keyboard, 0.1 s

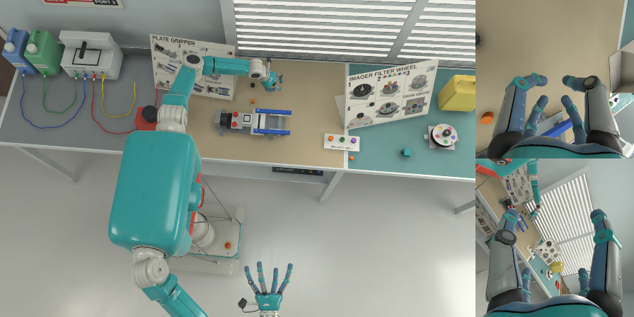R 19 1282 80, 0 7 100, 93 -36 3, 126, tips 0 -73 123, 72 0 123, 0 72 123, -72 0 123. L 92 1721 983, 49 87 8, 71 -45 54, 36, tips 0 25 123, 24 0 123, 0 -24 123, -24 0 123. Base. Camera 1814, -6 94 33, 100 6 0

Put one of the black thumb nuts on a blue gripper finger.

L> a21 f4 w9 k3 q6 j5 z2
